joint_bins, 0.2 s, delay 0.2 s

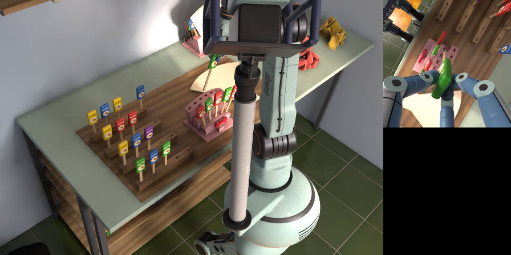R joints 27 -2 102 18 81 -32, 348 -98 376, -1 28 -96, 100 2 -1, 5, tips 0 -19 146, 6 3 146, -5 3 146. Torso joints 271. Base. Camera -436 800 1242, 48 -50 -73, -67 -74 6

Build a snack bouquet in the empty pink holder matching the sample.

144 148 118 131 129 110 10 128 128 128 128 128 128 128 128 128 128 128 128 128
